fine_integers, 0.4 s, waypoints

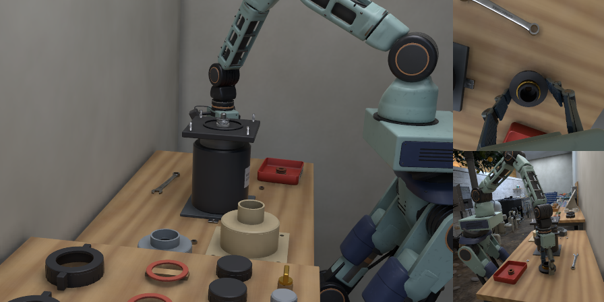R 454 -296 23, 0 0 -100, 40 -92 0, 87. Camera 507 1360 571, -4 -96 -28, -100 3 4
45441,-29612,2278,30760,6372,-18,8703

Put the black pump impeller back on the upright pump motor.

45386,-29286,8421,30054,9103,7,7728
